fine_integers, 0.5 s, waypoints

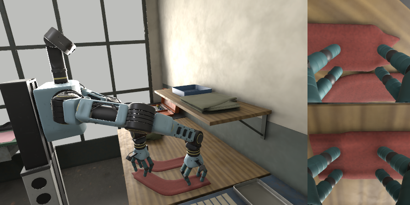R 545 -353 24, 0 0 -100, -99 17 0, 50, tips 19 -33 131, 19 33 131, -19 33 131, -19 -33 131. L 350 -181 36, 0 0 -100, -40 92 0, 49, tips 19 33 131, 19 -33 131, -19 -33 131, -19 33 131. Base. Camera 125 -890 589, 40 88 -25, 90 -43 -8
54491,-35302,2415,20228,-24003,-38,4953,1857,-3275,13125,1857,3298,13116,-1857,3298,13116,-1857,-3298,13116,35047,-18125,3572,-6365,30730,17,4903,1857,3262,13105,1857,-3261,13098,-1857,-3263,13098,-1857,3267,13095,0,0,0

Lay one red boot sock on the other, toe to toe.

54480,-35334,1328,20224,-24006,-28,4982,1857,-3294,13127,1857,3336,13148,-1857,3337,13148,-1857,-3336,13148,35099,-18348,1692,-6362,30747,2,4941,1857,3282,13107,1857,-3227,13115,-1857,-3227,13115,-1857,3233,13113,0,0,0
